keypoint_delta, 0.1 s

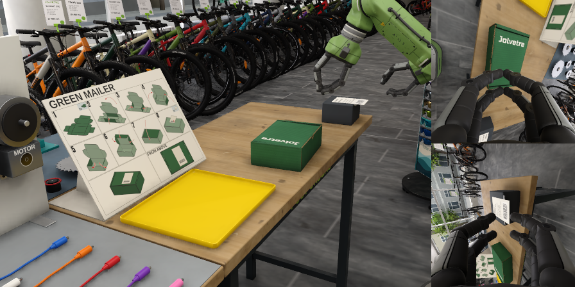R 584 362 1553, -74 53 42, 46 85 -27, 24, tips 19 -20 147, 18 20 146, -18 20 146, -18 -20 147. L 288 290 1251, -42 90 13, -86 -44 26, 0, tips 18 6 146, 18 -7 146, -18 -5 146, -18 7 146. Base. Camera 1341, -1 34 94, 100 4 0

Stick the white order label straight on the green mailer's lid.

R499500499499496502503504500t500500500i500500500m500500500r500500499 L499500499500501500500501500t500496499i500505498m500505498r500496498
